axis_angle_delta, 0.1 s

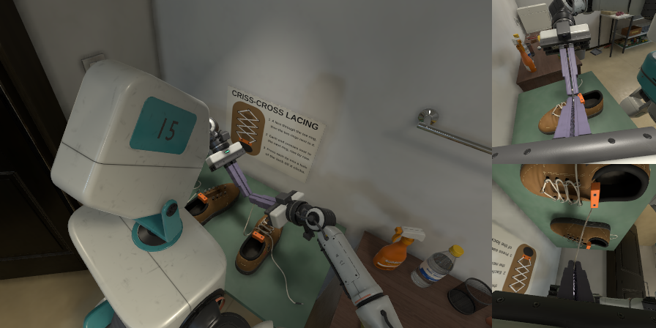R 410 12 243, 3 87 -50, -100 4 0, 3. L 412 48 240, -4 -82 -58, -100 4 0, 3. Base. Camera -52 -315 924, 56 46 -68, 70 -71 9

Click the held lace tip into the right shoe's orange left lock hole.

right position: 0.0 0.0 0.0; rotation: -0.25 0.30 0.92 0.1; gripper: 0.0
left position: 0.0 0.0 0.0; rotation: 0.01 -0.05 1.00 0.3; gripper: 0.0
base: 0.0 0.0 0.0
